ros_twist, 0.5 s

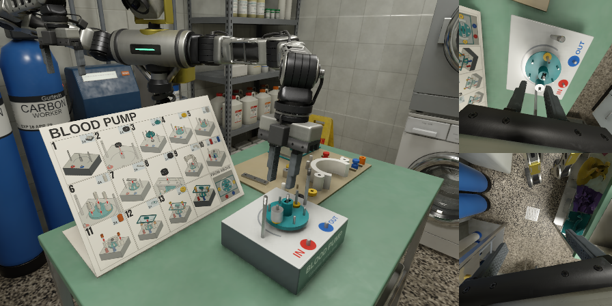R 296 -172 314, 0 0 -100, 0 100 0, 110. L 508 533 164, 12 -6 -99, 45 89 0, 34. Base. Camera 1026 580 440, -88 -26 -40, -29 96 1

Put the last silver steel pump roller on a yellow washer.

right_twist: {linear: {x: 0.000, y: 0.000, z: 0.000}, angular: {x: 0.00, y: 0.00, z: 0.00}}
right_gripper: {position: 0.110}
left_twist: {linear: {x: -0.209, y: -0.008, z: -0.054}, angular: {x: 0.04, y: 0.08, z: 0.00}}
left_gripper: {position: 0.034}
cmd_vel: {linear: {x: 0.000, y: 0.000}, angular: {z: 0.000}}
